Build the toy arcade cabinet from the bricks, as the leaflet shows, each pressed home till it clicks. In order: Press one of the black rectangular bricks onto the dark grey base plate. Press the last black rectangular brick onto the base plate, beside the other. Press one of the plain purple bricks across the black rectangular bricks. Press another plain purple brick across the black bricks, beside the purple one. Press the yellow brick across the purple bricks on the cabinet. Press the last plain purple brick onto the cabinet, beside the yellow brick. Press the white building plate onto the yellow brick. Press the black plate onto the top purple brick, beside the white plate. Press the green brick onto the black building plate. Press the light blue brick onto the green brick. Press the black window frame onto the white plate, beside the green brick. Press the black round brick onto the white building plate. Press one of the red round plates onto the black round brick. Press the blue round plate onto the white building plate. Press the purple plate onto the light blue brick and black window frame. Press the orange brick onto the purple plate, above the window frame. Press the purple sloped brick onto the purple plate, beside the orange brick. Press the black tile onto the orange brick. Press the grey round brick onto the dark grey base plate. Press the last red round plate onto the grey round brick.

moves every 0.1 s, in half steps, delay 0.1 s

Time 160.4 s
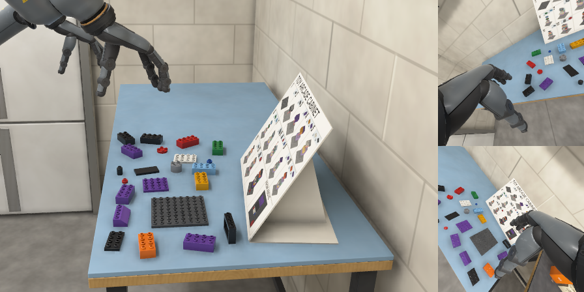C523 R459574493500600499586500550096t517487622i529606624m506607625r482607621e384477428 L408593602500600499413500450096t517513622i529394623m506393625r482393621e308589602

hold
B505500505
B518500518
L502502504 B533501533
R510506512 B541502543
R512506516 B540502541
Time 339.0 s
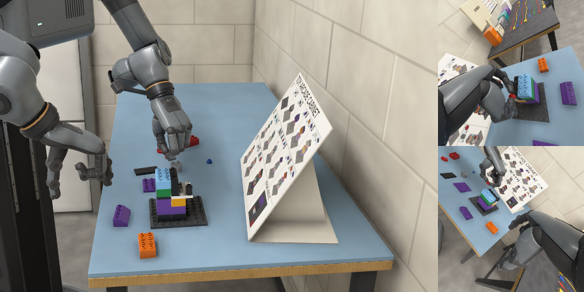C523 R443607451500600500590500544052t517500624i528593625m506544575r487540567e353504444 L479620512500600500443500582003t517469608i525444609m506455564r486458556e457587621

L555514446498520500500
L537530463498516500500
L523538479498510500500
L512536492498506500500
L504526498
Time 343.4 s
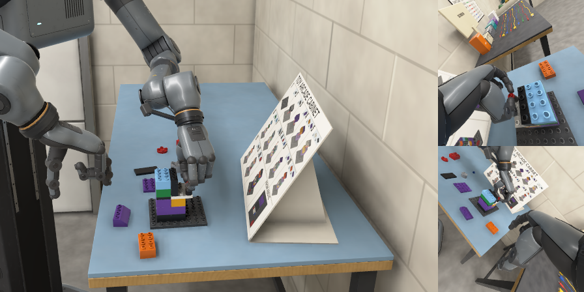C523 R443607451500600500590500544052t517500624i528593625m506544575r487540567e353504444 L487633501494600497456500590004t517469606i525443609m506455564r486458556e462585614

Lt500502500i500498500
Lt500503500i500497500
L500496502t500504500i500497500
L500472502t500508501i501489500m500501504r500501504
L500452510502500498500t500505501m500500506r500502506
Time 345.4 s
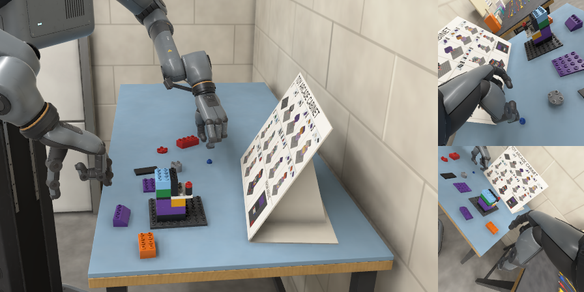C523 R443607451500600500590500544052t517500624i528593625m506544575r487540567e353504444 L496638574499600499451500587017t517477608i526431609m506456575r487460567e445560671

L505522544502498498500
L503518530
R500500500 L503514518
L502508508
hold
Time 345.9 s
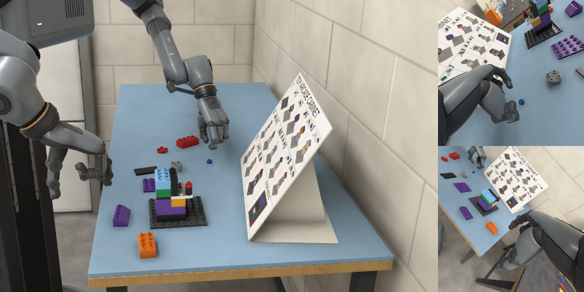C523 R443607451500600500590500544052t517500624i528593625m506544575r487540567e353504444 L497642582500600500450500586017t517477608i526431609m506456575r487460567e443558673

hold
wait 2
L502512500
L502524502
L502532502
L502536502
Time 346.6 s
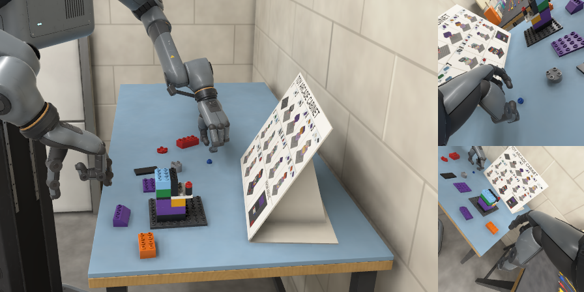C523 R443607451500600500590500544052t517500624i528593625m506544575r487540567e353504444 L498646582500600500450500587017t517477608i526431609m506456575r487460567e443560672

L500532500
L500526500
L500522500
L500518500
L500512500
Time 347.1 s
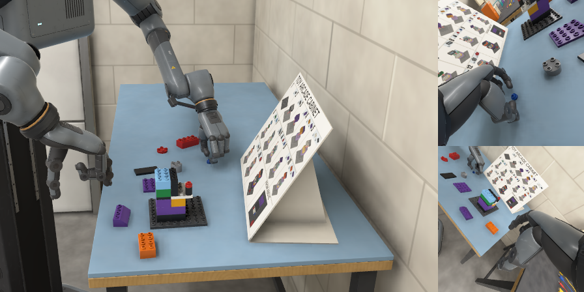C523 R443607451500600500590500544052t517500624i528593625m506544575r487540567e353504444 L498654582500600500450500587017t517477608i526431609m506456575r487460567e442565669

L502508502
hold
hold
hold
L498502500t500495500i499505500
L498504500
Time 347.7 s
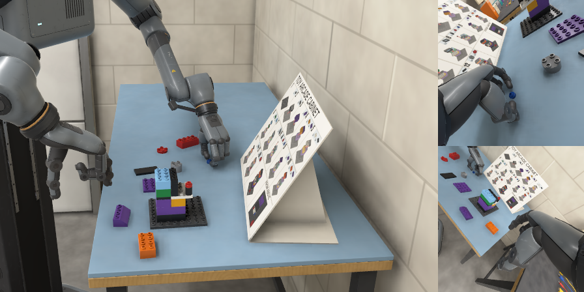C523 R443607451500600500590500544052t517500624i528593625m506544575r487540567e353504444 L498655582500600500450500587015t517476608i526432609m506456575r487460567e442565669

Li499506500
L500502500i499505500
Lt500499500i499505500
Lt500498500i499505500
Lt500497500i499505500
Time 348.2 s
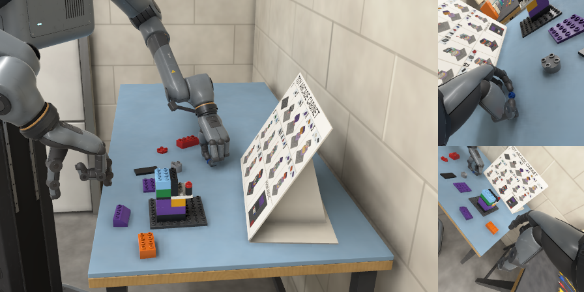C523 R443607451500600500590500544052t517500624i528593625m506544575r487540567e353504444 L498656582500600500450500587006t517471608i525441609m506456575r487460567e442565669

Lt500497500i499505500
Lt500500499i500501499
Lt501498499i500502498m500500499r500500498
Lt501497498i500503497m500500497r500500497
hold
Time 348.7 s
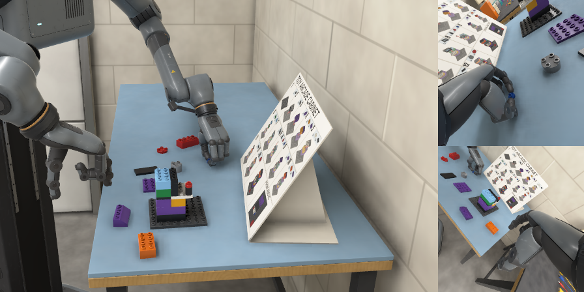C523 R443607451500600500590500544052t517500624i528593625m506544575r487540567e353504444 L498656582500600500450500587004t517470607i525443608m506456573r487460565e442565669

Lt501496499i500504499m500500497r500500497
Lm500500497r500500497
Lm500500497r500500497
Li500504498m500500497r500500497
hold
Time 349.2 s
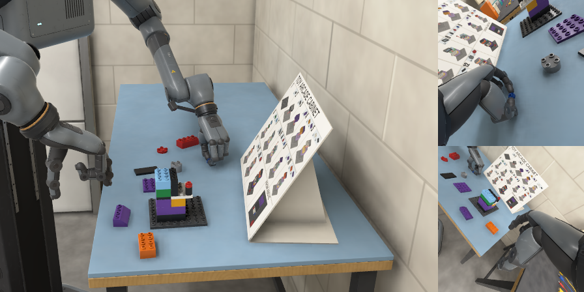C523 R443607451500600500590500544052t517500624i528593625m506544575r487540567e353504444 L498656582500600500450500586003t517470607i525443609m506456568r487460560e442565669

Lm500500497r500499497
L500498498500498500500
L498480488500494500500m500500497r500499498
L495460470500488500500t501495499i500505498m500499498r500499499
L490452446500484498500
L488450424500480498500
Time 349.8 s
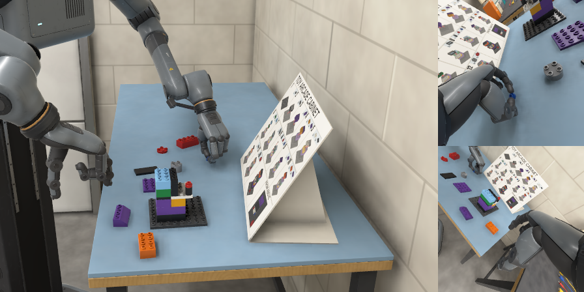C523 R443607451500600500590500544052t517500624i528593625m506544575r487540567e353504444 L497650578500600500444500583003t517470608i525444609m506456564r487458557e439569667

L486454414500480500500
L485458410500482500500e498556442
L485462408500482500500e504554434
L485464406500482500500
L483468406500484498500
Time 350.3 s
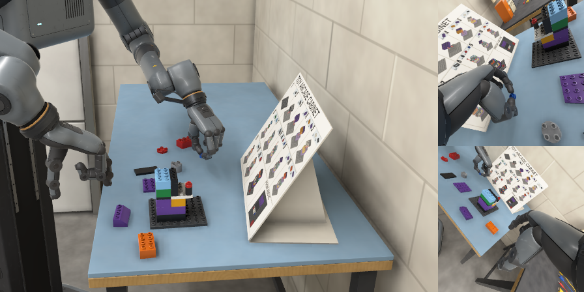C523 R443607451500600500590500544052t517500624i528593625m506544575r487540567e353504444 L493638553500600500430500572003t517470608i525444609m506455564r487458557e438585650

L483470406500484498500
L483472408500484500500
L483476410500486500500
L486482420500488500500
L488486430498490500500
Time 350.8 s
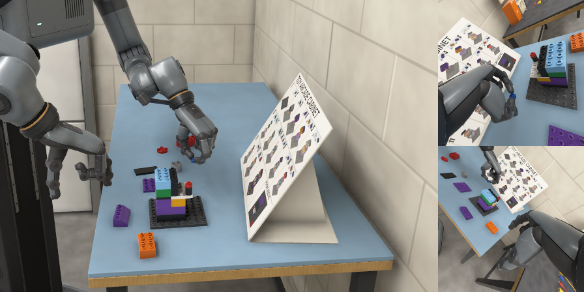C523 R443607451500600500590500544052t517500624i528593625m506544575r487540567e353504444 L489630528500600500421500561003t517470608i525444609m506455564r487458557e440594626

L490492444498494500500
L493494456500496500500e511502460
L495496468500496500500e509500472
L495500480
L498500490
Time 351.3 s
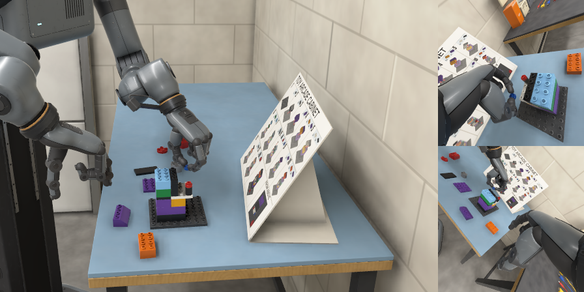C523 R443607451500600500590500544052t517500624i528593625m506544575r487540567e353504444 L486628515500600500417500556003t517469608i525444609m506455564r487458557e441595615

hold
hold
hold
hold
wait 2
L500510500502500502500
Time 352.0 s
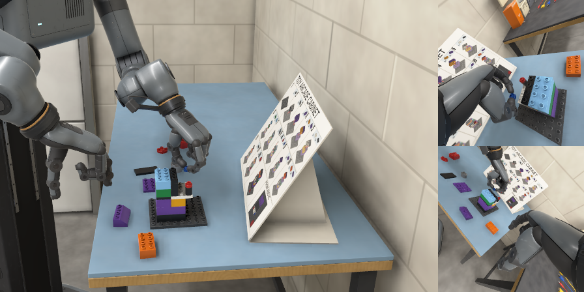C523 R443607451500600500590500544052t517500624i528593625m506544575r487540567e353504444 L486628514500600500417500556003t517470608i525444609m506455564r487458557e441595614

L500522498506498504500
L502526498508498506500
L502526498508500506500
L500520498
L498514500
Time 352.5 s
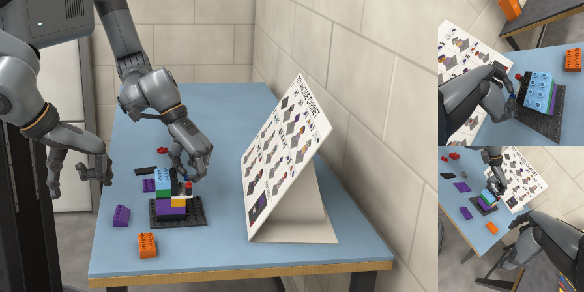C523 R443607451500600500590500544052t517500624i528593625m506544575r487540567e353504444 L486635514496600505417493556003t517470608i525444609m506455564r487458557e442595611

L500510502
L500510502
hold
L500506500
hold
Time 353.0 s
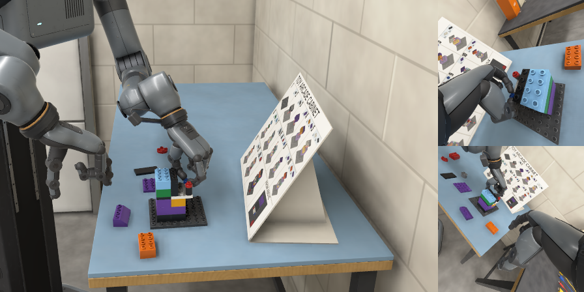C523 R443607451500600500590500544052t517500624i528593625m506544575r487540567e353504444 L486636514496600505417494556004t517470608i525444609m506455564r487458557e442595612

hold
hold
L500504502
hold
L498502502
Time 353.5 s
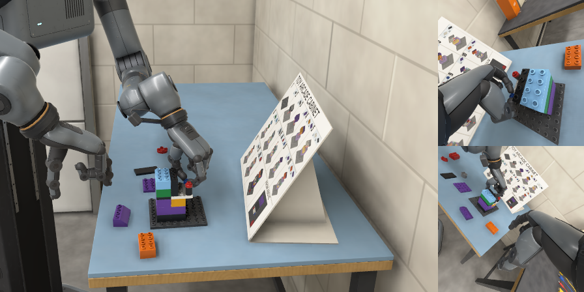C523 R443607451500600500590500544052t517500624i528593625m506544575r487540567e353504444 L486636514496600505417494556003t517470608i525444609m506455564r487458557e442595612

L498502500
L500502498
L502502498
hold
L504502502
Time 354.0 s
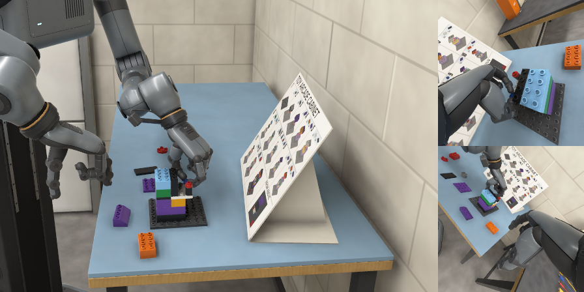C523 R443607451500600500590500544052t517500624i528593625m506544575r487540567e353504444 L486636514496600505417494556004t517470608i525444609m506455564r487458557e442595611

L502502502
hold
L498506500
L498510500502500502500
L498514500
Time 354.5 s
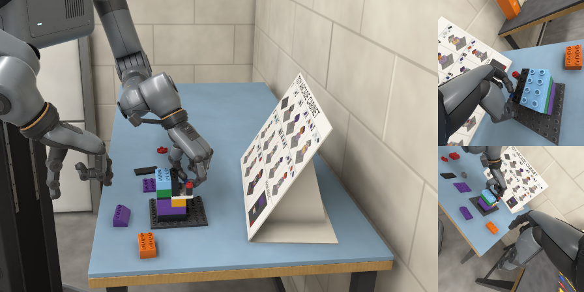C523 R443607451500600500590500544052t517500624i528593625m506544575r487540567e353504444 L486637514496600505417493555004t517470608i525444608m506455564r487458557e442595611

L498518500t500494498i500504499m500500499r500499499
L498520502
L498524502
R502502498
hold
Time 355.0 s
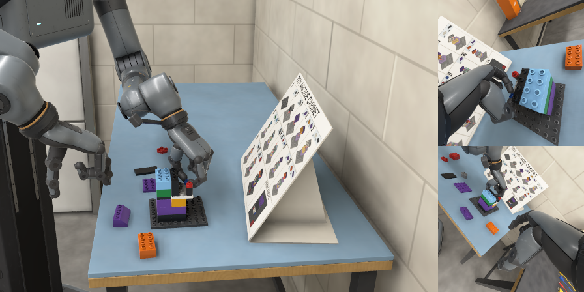C523 R443607451500600500590500545052t517500624i528593625m506544575r487540567e353504444 L487637514496600505417494555004t517470608i525445608m506455563r486457556e442595611

hold
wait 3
L496510502496502496500t501497499i500502499
L496500502490502490500t501500500i500501500
L496498502t500501500i500499500
L498498502t500503500i500498499
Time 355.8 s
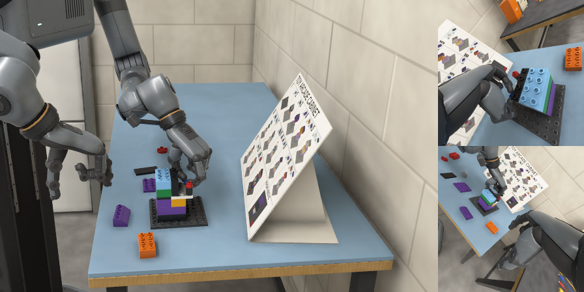C523 R443607451500600500590500544052t517500624i528593625m506544575r487540567e353504444 L486637514500600500417500556004t517470607i525444608m506455563r486457556e440596614

L498490502t500503500i500497499
L500484500t500505500i501493500m500501502r500501502
L502480500t501503500i501492501m500500506r500502506
L500480500t501500500m500500506r500502507
L500488500t500498500i500497501m500500506r500502506
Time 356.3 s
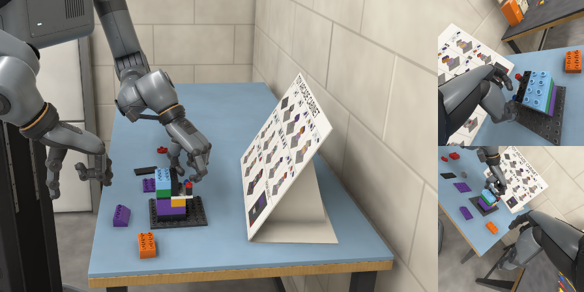C523 R443607451500600500590500544052t517500624i528593625m506544575r487540567e353504444 L486633514500600500417500556013t517475607i526435608m506456568r487459561e440595614

Lm500500505r500501505
Lm500500505
hold
Lt500497500i500502500r500500501
L498500500t500495500i499505500
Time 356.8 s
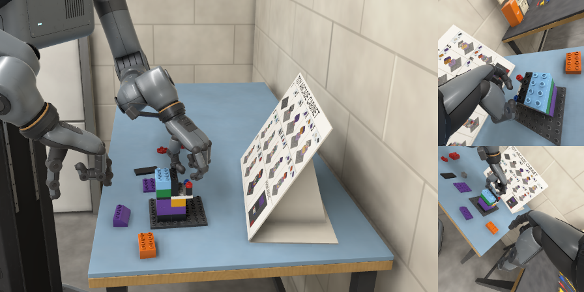C523 R443607451500600500590500544052t517500624i528593625m506544575r487540567e353504444 L486632514500600500417500556011t517473607i526435609m506456575r487460566e440595614

L496500500
L496504500i499505500
L498506500i499505500
L498506500t500499500i499505500
L500508500t500498500i499505500
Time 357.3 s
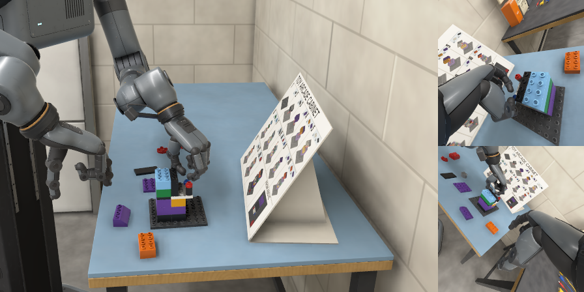C523 R443607451500600500590500544052t517500624i528593625m506544575r487540567e353504444 L485633514500600500417500556002t517468607i525443609m506456575r487460567e440596614

L500510500t500497500i499505500
L500510500t500496500i499505500
L500508500t500496500
L500508500t500496500e504498504
L500510500t501497498i500503498e504498504
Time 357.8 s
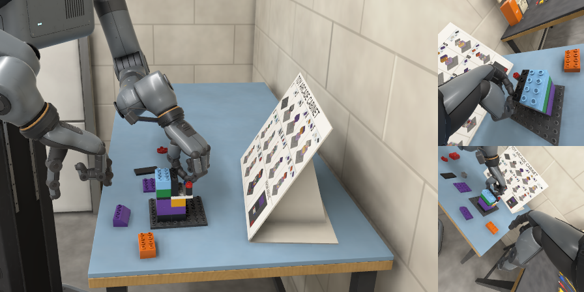C523 R443607451500600500590500545052t517500624i528593625m506544575r487540567e353504444 L485635514500600500417500556000t517464607i524449609m506456575r487460567e440595614

L502512500m500500499r500500499e502500502
L502510502500498500500t501498499m500500498r500500498
hold
Lm500500498
R502500500 L502508502r500499499
hold
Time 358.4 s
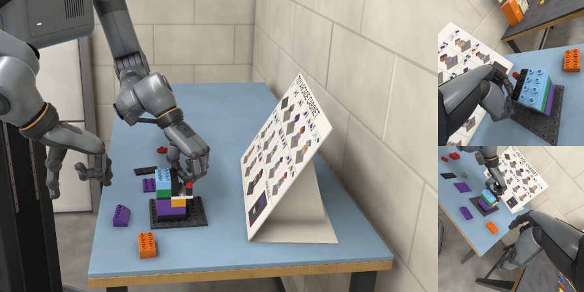C523 R443607451500600500590500544052t517500624i528593625m506544575r487540567e353504444 L485636514500600499417501556000t517464606i524451607m506456572r487459564e440596615

hold
R512472504500502500500t500501500i500499500 L502494502t501499500i500499500
R528446511500506500500t500509501i499491501m500500499r500500499 L502480502t500502501i500494502m500500501r500501501
R555442524500508500500t500502500i500497500m500500501r500500501 L502472500t500506501i501488502m500500503r500501502
R577452538500508500500t500507500i499493500m500500499r500500499 L500470504500502500500t500507501i501488501r500500503
R589468544500510500500t501516499i499485499m500500497r500500497e519602467 L505464518500510500500r500500502
